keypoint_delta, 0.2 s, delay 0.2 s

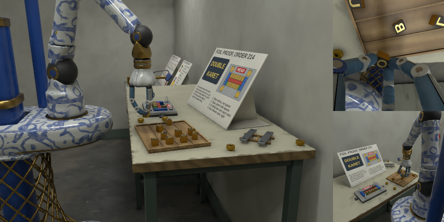R -84 277 1024, 0 100 0, -43 0 -90, 14, tips 0 -28 145, 7 4 147, -7 4 147. Base. Camera 359, 0 26 96, 100 2 0

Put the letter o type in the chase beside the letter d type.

R510490547477500489520500513t500508498i498495498m502496498 B500500500
